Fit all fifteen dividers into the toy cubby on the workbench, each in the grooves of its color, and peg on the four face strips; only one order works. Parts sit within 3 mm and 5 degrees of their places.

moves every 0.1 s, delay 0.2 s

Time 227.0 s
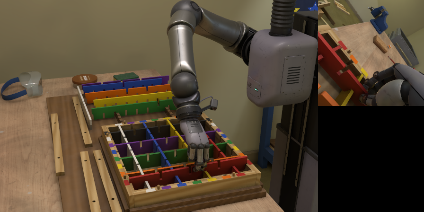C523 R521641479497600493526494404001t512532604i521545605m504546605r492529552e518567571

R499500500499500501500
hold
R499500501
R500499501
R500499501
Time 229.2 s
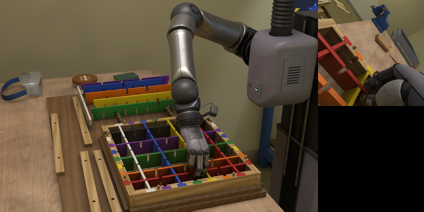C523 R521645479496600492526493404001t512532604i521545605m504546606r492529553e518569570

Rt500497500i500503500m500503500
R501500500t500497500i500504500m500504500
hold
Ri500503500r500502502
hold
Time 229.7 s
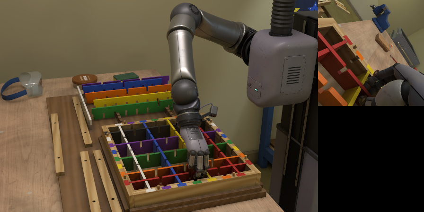C523 R521645479496600492526493404010t512528604i521550605m504551606r492529552e518569570

hold
R501497500
R500487500e500495504
R499475504i499500500m501500500r500501501e500489510
R494469519e496483525
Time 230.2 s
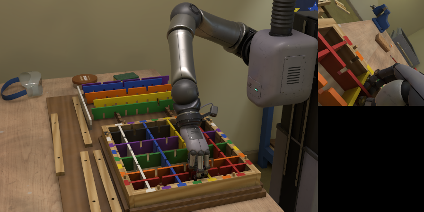C523 R521644479496600492526493404011t512527604i521551605m504551606r492531554e518568570

R489472537r500502501e491481540
R482481555e486484555
R478490566
R476497572500500499500
R476499573
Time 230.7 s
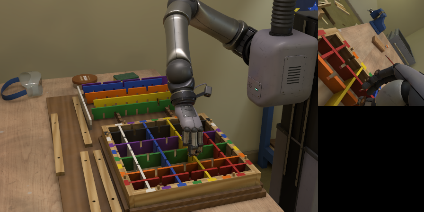C523 R516634495496600492526493404012t512527604i520551605m505551606r492533555e514562588

R476500574501499499500
R476500574501499499500
R476500574
R475500574501500499500
R475500574501500499500
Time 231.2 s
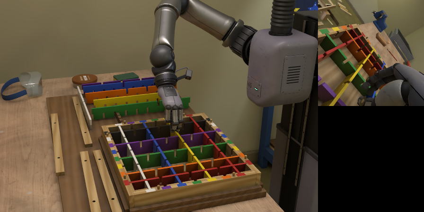C523 R506634526497600491526493404012t512527604i520551605m505551606r492533555e513565619

R475500573e521528565
R476500573501499499500
R475500573501499499500
R474500574501499498500
R474500574
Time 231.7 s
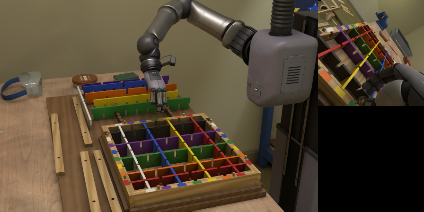C523 R496634558498600491526492404012t512527604i520551605m505551606r492533555e522576646

R474500574
R475500574
R475500574501500499500
R474499574
R474499574501499499500
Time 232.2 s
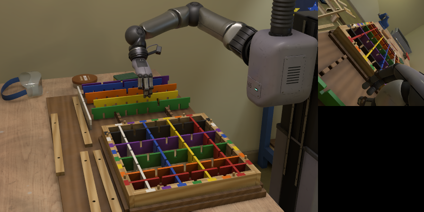C523 R485634589500600491527492404012t512527604i520551605m505551606r492533555e534586660

R474499574501499499500
R474499574
R474500574501500499500
R475500573
R476501568501500499500
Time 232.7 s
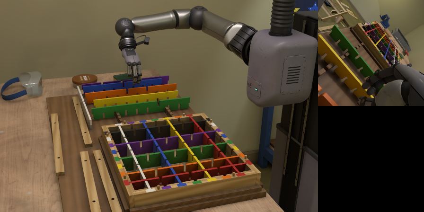C523 R475634621501600491527491404012t512527604i520551605m505551606r492533555e537589662

R481505555
R486509538
R493508521502499500500
R497504508
hold
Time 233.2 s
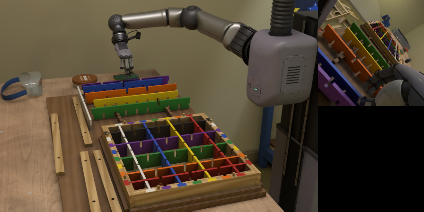C523 R468637643502600491527491404012t512527604i520551605m505551606r492533555e530588657

hold
hold
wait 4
R499503499496500499500
R498508500493500498500
R497513501492500498500
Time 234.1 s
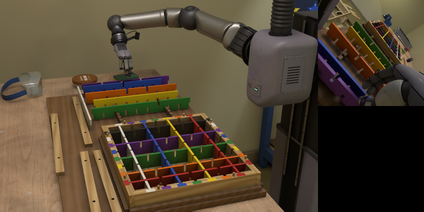C523 R468638643503600492528491404012t512527604i520551605m505551606r492533555e529588657

R498515501493500498500
R499514501
R501512500
R501507499499500500500
R501503499
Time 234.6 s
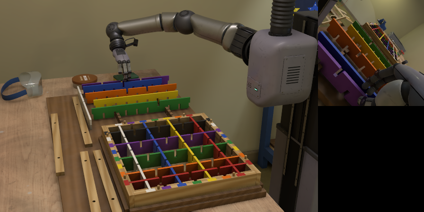C523 R466643644505598483528482406012t512527604i520551605m505551606r492533555e524591653

hold
hold
Rm500501499
hold
Rt500505500i500495500m500495500
Rm500496500
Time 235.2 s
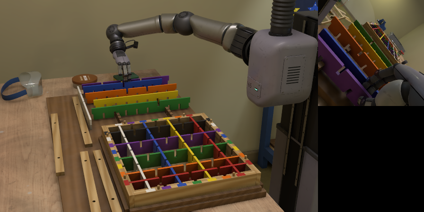C523 R466644644505598482528481406012t512527604i520551605m505551605r492533555e524592653

Ri500495500m500496500
Rt500505500i500495500m500495500
Rt500499500i499500500
Rt501504499i499497499m500499499
Rt502512495i498494497m500497497r500501499
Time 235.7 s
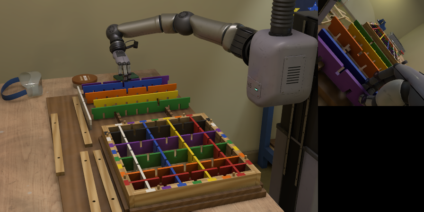C523 R466644644505598482528481406003t512531605i521547606m505547606r492533555e524592653

Rt502520492i498491497m499494496r500500497
Rt502520491i498491496m499492495
Rt502519492i498490496r500500498
Rr500500498
Rm500492496r500500498
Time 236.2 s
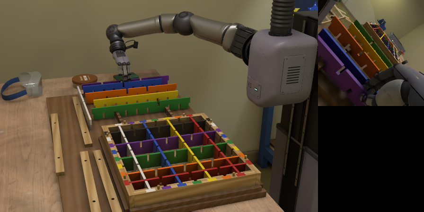C523 R466644644505598482528482406001t512533604i520546605m505546605r492534552e524592653

Rr500500498
hold
Rr500498501
Rr500498501
Rr500498501
Rr500498501
hold
Rr500498501
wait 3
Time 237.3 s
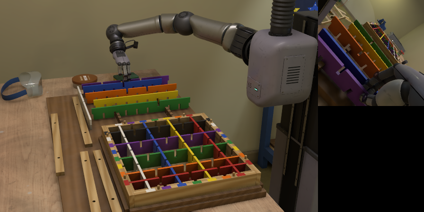C523 R466644644505598482528482406001t512533604i520546605m505546604r492529553e524592653

hold
R501487499
R501474499
R501461499
R502456496500501500500
R505459482501506500500e517489514
R508467464501512500500e528494523
R511479445501518500500e535504528
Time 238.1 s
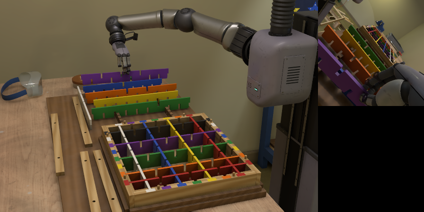C523 R466632643505598482527482405001t512533604i520546605m505546604r492529553e527587655

R514489432501521500500
R515495425501524500500
R515498422501525501500
R515499422501525501500
R515499422501525500500
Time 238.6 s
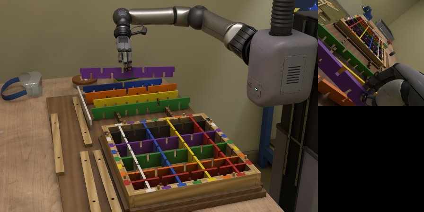C523 R471626619501599485500485401001t512533604i520546605m505546604r492529553e540590664

R515499423500525500500
R515499422500525500500
R515500422500525500500
R515500422501524500500e473460472
R515500422501524499500e468450460
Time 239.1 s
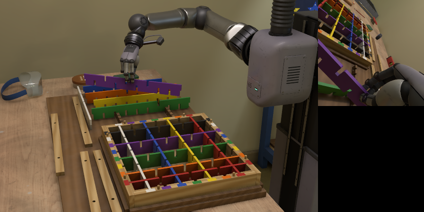C523 R476625587495599488464487408001t512533604i520546605m505546604r492529553e538585663

R515500422501524499500e466444446
R515501422500525499500e467444432
R514501422500525499500e469451421
R514501421500525500500e472461414
R514500421500525499500
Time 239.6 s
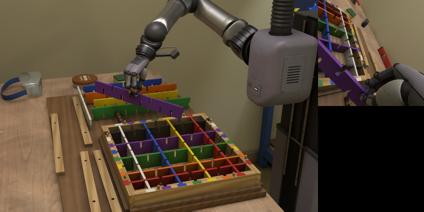C523 R481625555493599492434489426001t512533604i520546605m505546604r492529553e524563640

R515500422500525499500
R514499423500525499500
R514500426500524499500e501497409
R514503431500522499500e505506417
R512509448499516499500
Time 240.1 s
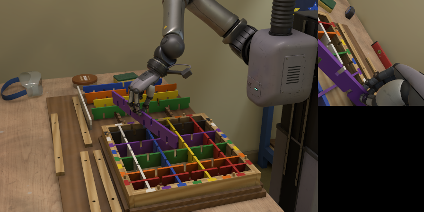C523 R486625522492600496412492454001t512533604i520546605m505546604r492529553e518554600

R509514466499511500500
R505512484
R502506494
hold
hold
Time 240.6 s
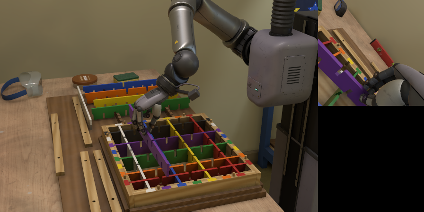C523 R489630504493600498404492472001t512533604i520546605m505546604r492529553e519558582

hold
hold
hold
R501499501
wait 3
R500504501499501501500
R500508501497503502500
R501511501
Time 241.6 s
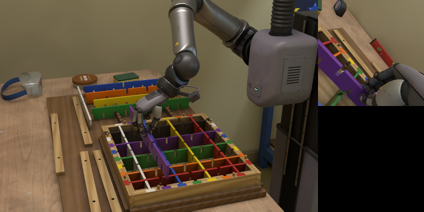C523 R489630504492600497404492472001t512533604i520546605m505546604r492529553e519558582

R501511500
R501512500
R500513500500500501500
R501510500
R501505500
